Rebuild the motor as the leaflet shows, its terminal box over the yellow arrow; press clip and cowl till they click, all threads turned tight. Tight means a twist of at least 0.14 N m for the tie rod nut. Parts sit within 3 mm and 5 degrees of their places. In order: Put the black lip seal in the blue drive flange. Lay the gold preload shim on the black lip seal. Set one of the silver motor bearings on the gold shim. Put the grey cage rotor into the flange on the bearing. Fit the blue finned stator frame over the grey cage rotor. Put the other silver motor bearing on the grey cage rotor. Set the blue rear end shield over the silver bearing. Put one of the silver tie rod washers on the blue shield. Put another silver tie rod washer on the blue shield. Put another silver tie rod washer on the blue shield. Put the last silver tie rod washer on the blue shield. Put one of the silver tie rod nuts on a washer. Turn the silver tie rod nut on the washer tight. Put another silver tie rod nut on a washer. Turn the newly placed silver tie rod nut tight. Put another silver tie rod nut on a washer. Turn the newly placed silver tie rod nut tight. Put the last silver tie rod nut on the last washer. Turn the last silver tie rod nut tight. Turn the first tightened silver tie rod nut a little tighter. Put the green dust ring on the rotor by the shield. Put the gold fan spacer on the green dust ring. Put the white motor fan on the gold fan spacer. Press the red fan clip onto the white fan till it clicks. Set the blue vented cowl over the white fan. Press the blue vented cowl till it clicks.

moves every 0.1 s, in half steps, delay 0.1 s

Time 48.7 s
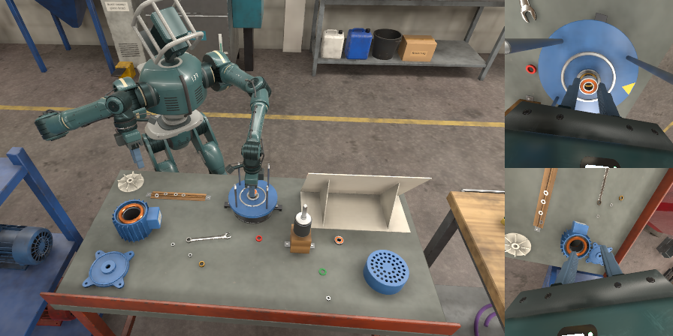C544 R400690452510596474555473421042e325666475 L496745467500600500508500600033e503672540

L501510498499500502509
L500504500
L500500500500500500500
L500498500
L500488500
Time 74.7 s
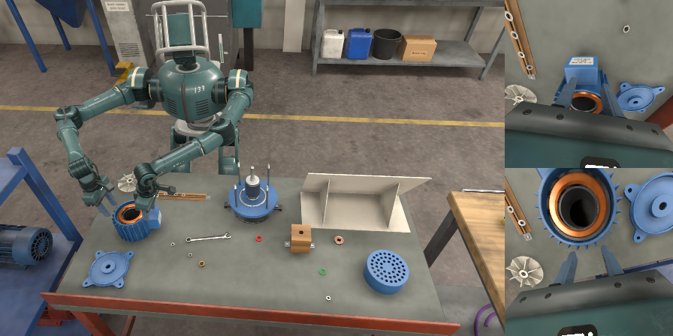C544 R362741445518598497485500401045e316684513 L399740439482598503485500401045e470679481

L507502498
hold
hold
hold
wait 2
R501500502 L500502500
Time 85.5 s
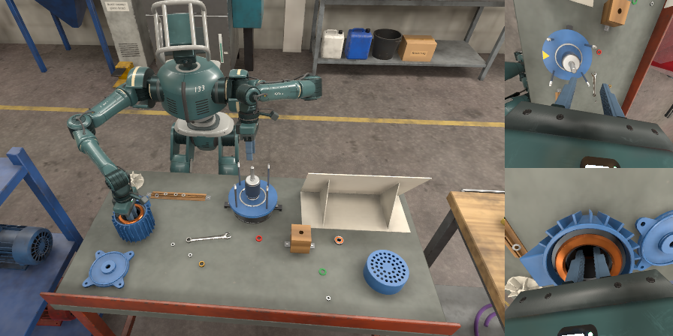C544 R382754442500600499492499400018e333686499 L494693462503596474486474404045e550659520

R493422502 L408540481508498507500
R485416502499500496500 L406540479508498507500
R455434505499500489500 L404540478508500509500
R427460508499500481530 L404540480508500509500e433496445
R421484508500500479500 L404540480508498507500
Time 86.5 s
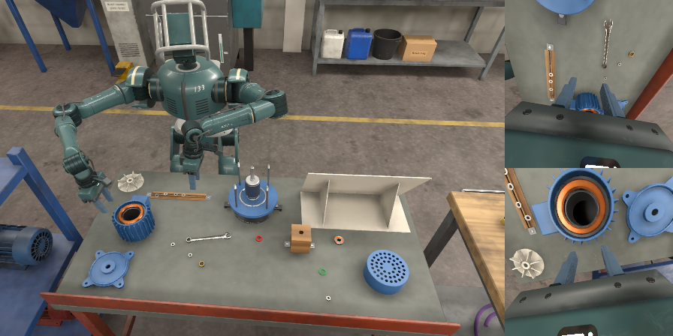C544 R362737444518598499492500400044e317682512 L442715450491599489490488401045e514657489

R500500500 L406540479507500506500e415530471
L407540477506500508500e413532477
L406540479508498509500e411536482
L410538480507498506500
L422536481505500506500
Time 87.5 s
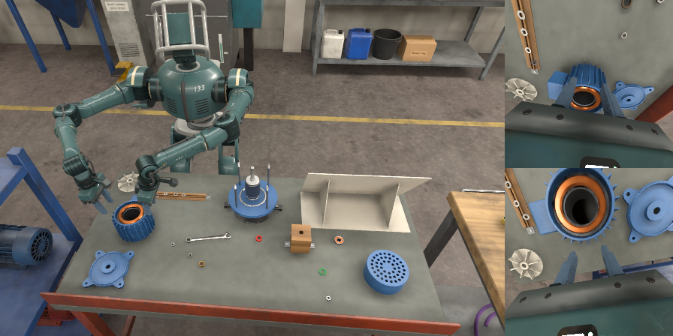C544 R361738444518598499492500400044e317682512 L401737440482598501492500400045e473675481

hold
hold
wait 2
L502498499
hold
L500498500
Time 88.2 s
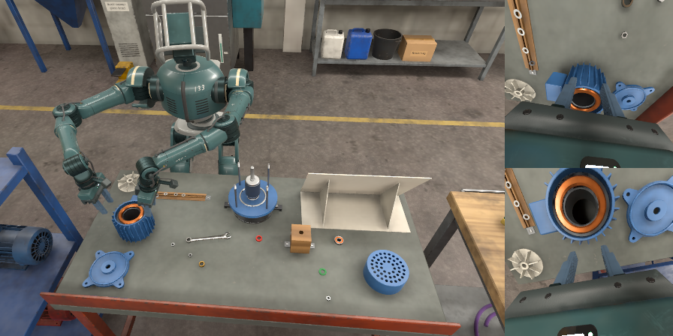C544 R361738444518598499492500400044e317682512 L401737440482598501492499400045e473676481

hold
hold
R502516499 L498512499
R505534497 L496526499502502501500
R507544498 L494532498
R507544498498500499500 L494532498
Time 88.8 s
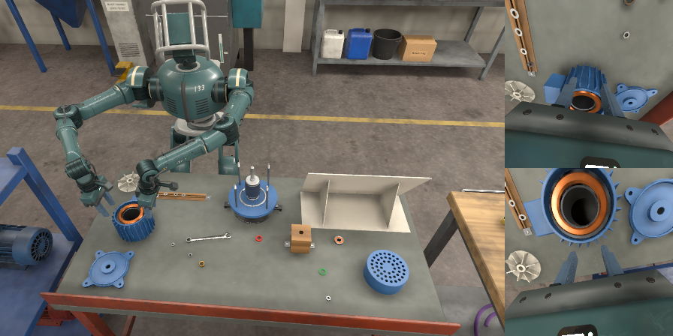C544 R362743443518598499492500400044e317684511 L401741440482598502492500400045e473678481

R508542500 L494532500e491508504
R508538500 L494532500e491508504
R504522499 L494530500e493516502
L495528503
R500500500 L496516501
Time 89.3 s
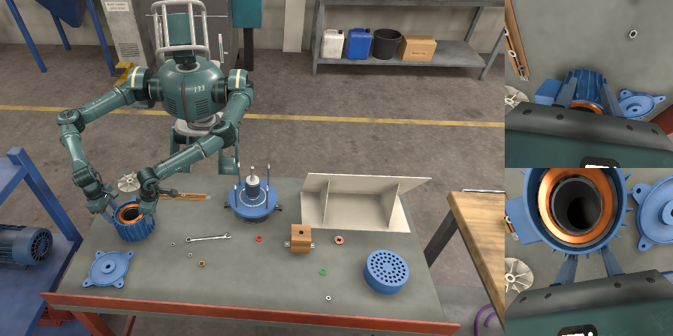C544 R364751443518598498492499400044e318688511 L399750440482598502491500400045e470682481

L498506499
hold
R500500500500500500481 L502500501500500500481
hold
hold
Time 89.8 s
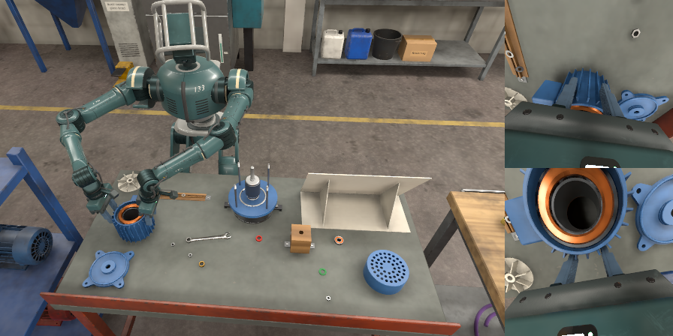C544 R364751443518598498492499400039e318688511 L399751440481598501492500400040e469683481

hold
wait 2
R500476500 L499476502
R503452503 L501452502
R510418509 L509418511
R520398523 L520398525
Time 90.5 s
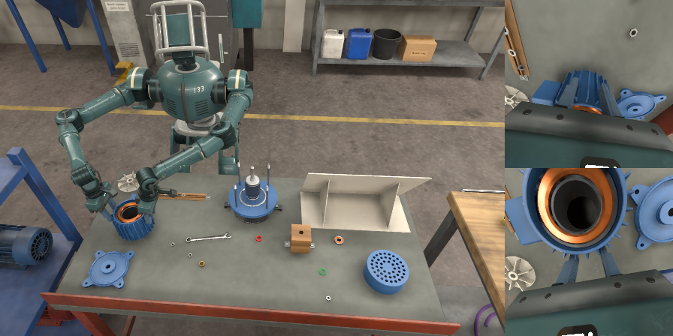C544 R364747443518598498491500400039e317687511 L399747440482598502491500400039e470682481

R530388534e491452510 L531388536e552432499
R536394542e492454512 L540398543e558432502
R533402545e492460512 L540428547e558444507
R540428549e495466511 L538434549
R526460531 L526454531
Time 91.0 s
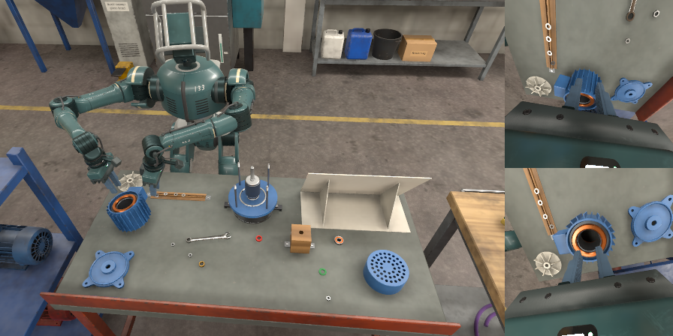C544 R372720454518598497492499400025e315676514 L408721450481598501491499400026e484665482

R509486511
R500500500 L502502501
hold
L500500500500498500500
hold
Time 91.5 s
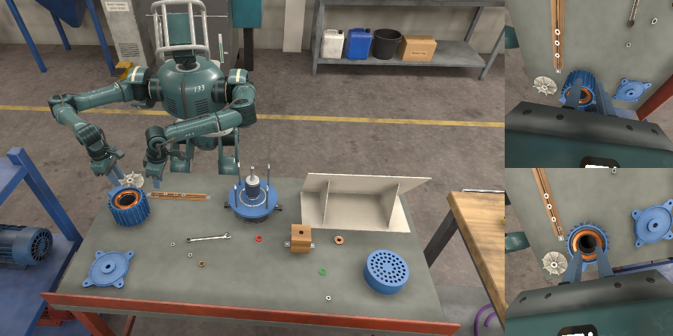C544 R375717457518598498492499400025e315673515 L410716453481598501491500400026e489661483

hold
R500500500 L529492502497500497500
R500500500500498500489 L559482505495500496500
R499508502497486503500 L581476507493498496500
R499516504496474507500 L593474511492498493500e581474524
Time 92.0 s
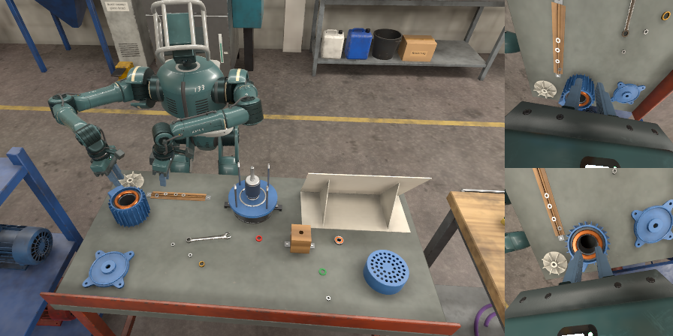C544 R375717457518598498494499400019e315673514 L418714454483599498492497400026e494659484

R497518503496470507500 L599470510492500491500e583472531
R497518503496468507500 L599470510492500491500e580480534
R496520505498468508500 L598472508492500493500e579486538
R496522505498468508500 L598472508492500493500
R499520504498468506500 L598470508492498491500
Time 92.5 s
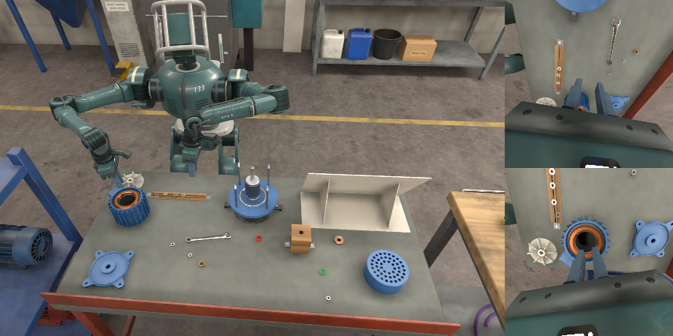C544 R374722458512599499523496403014e316675514 L446706457489599489493488401026e517654493

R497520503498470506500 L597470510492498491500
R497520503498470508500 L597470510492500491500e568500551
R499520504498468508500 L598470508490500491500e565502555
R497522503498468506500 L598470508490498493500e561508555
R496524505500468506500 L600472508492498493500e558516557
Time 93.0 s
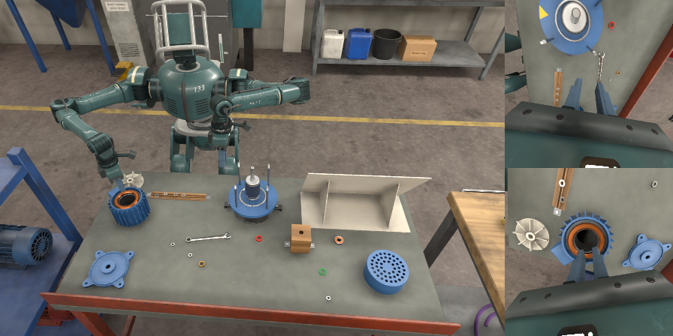C544 R373728459506600499552496415014e316676513 L473697460497598480493480402026e537654506

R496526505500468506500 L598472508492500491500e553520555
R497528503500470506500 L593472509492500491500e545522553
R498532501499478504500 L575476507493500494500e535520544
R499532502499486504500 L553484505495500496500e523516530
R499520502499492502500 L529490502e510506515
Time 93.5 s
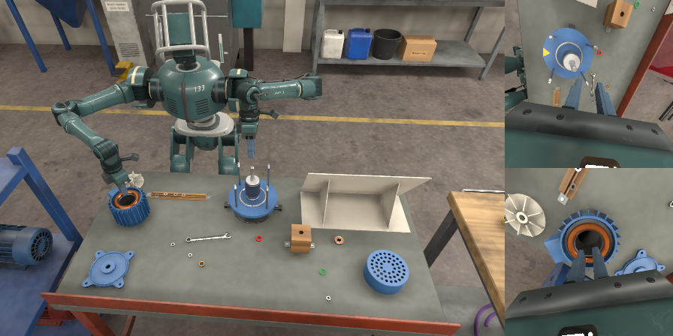C544 R372735460501600500571499430014e317679512 L496691463502596473492473404026e551659522

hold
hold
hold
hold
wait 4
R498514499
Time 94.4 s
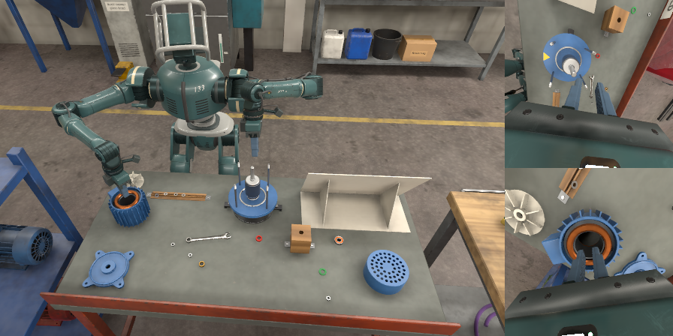C544 R372738460500600499574499433014e317680512 L499689463503596472492472404026e552660524

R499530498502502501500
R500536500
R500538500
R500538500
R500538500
